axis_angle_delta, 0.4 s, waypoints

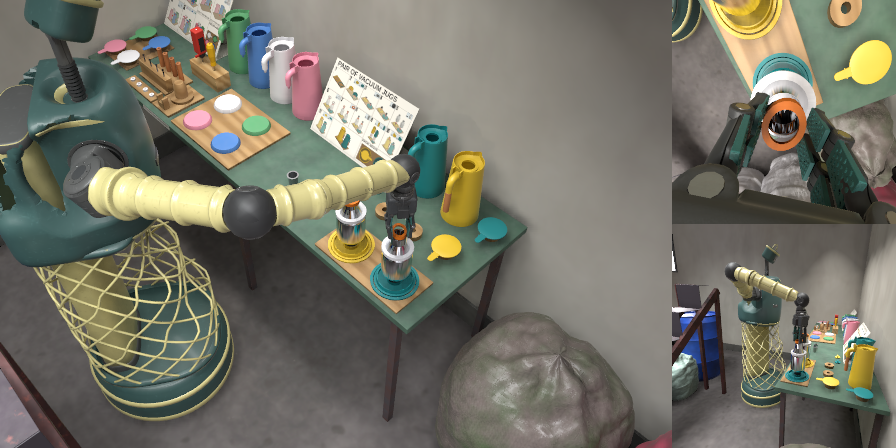R 865 -332 260, 1 0 -100, 99 -14 1, 43. Base. Camera 471 -1505 1665, 12 65 -75, 98 -19 -1

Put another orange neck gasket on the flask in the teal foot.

position: 0.0 0.0 -0.7; rotation: -0.36 -0.18 0.92 0.4; gripper: 4.2
base: 0.0 0.0 0.0
